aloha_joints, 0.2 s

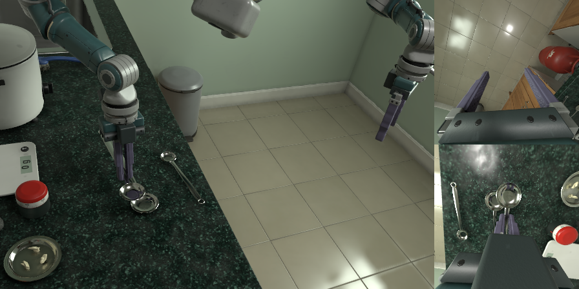R joints 30 68 -58 108 -123 66 -146, 294 -298 90, 14 1 -99, 11 -99 0, 7. L joints 58 52 -58 84 70 -90 -122, 390 297 189, 6 -1 -100, 52 -85 4, 80. Torso joints 685. Camera 932 -430 720, -68 37 -63, 37 92 13
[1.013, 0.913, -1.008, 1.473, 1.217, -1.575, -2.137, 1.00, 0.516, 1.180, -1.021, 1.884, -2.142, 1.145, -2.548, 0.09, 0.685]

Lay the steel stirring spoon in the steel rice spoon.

[1.012, 0.914, -1.008, 1.473, 1.218, -1.575, -2.138, 1.00, 0.498, 1.162, -1.033, 1.885, -2.176, 1.135, -2.521, 0.00, 0.685]
